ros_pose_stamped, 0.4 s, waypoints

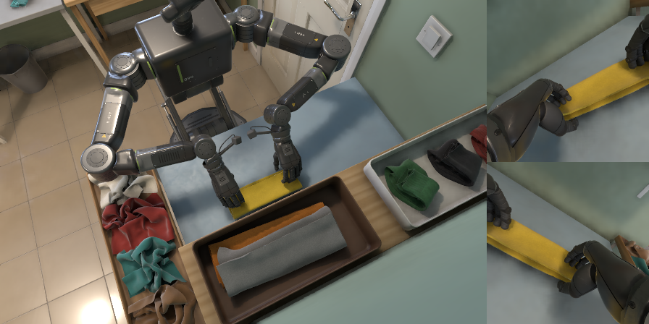R 539 -72 27, 16 15 -98, 99 -5 15, 42, tips 15 19 124, 21 75 125, 4 75 125, -13 75 122, -28 77 110. L 547 101 27, 16 -16 -97, -99 1 -16, 42, tips 15 -19 124, 21 -75 126, 4 -75 126, -13 -75 121, -27 -78 109. Base. Camera 844 -173 1043, -36 16 -92, 46 89 -3
right_pose: {position: {x: 0.5394, y: -0.0723, z: 0.0266}, orientation: {x: 0.717, y: 0.688, z: 0.110, w: 0.002}}
right_gripper: {position: 0.0416}
right_thumb: {thumb_x: 0.0149, thumb_y: 0.0188, thumb_z: 0.1244}
right_index: {index_x: 0.0211, index_y: 0.0755, index_z: 0.1250}
right_middle: {middle_x: 0.0039, middle_y: 0.0752, middle_z: 0.1254}
right_ring: {ring_x: -0.0129, ring_y: 0.0754, ring_z: 0.1219}
right_little: {little_x: -0.0275, little_y: 0.0774, little_z: 0.1096}
left_pose: {position: {x: 0.5467, y: 0.1015, z: 0.0271}, orientation: {x: -0.696, y: 0.709, z: -0.112, w: 0.000}}
left_gripper: {position: 0.0417}
left_thumb: {thumb_x: 0.0149, thumb_y: -0.0185, thumb_z: 0.1243}
left_index: {index_x: 0.0211, index_y: -0.0751, index_z: 0.1256}
left_middle: {middle_x: 0.0040, middle_y: -0.0754, middle_z: 0.1255}
left_ring: {ring_x: -0.0127, ring_y: -0.0754, ring_z: 0.1215}
left_little: {little_x: -0.0275, little_y: -0.0781, little_z: 0.1089}
base: {forward: 0.0000, left: 0.0000, turn_left: 0.000}

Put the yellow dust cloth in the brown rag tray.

right_pose: {position: {x: 0.5397, y: -0.0724, z: 0.0181}, orientation: {x: 0.717, y: 0.688, z: 0.109, w: 0.009}}
right_gripper: {position: 0.0417}
right_thumb: {thumb_x: 0.0151, thumb_y: 0.0189, thumb_z: 0.1244}
right_index: {index_x: 0.0210, index_y: 0.0746, index_z: 0.1250}
right_middle: {middle_x: 0.0039, middle_y: 0.0744, middle_z: 0.1254}
right_ring: {ring_x: -0.0129, ring_y: 0.0746, ring_z: 0.1219}
right_little: {little_x: -0.0274, little_y: 0.0767, little_z: 0.1096}
left_pose: {position: {x: 0.5463, y: 0.1018, z: 0.0184}, orientation: {x: -0.696, y: 0.709, z: -0.112, w: 0.004}}
left_gripper: {position: 0.0419}
left_thumb: {thumb_x: 0.0151, thumb_y: -0.0191, thumb_z: 0.1243}
left_index: {index_x: 0.0210, index_y: -0.0743, index_z: 0.1256}
left_middle: {middle_x: 0.0040, middle_y: -0.0747, middle_z: 0.1254}
left_ring: {ring_x: -0.0127, ring_y: -0.0746, ring_z: 0.1214}
left_little: {little_x: -0.0274, little_y: -0.0783, little_z: 0.1089}
base: {forward: 0.0002, left: 0.0000, turn_left: 0.000}
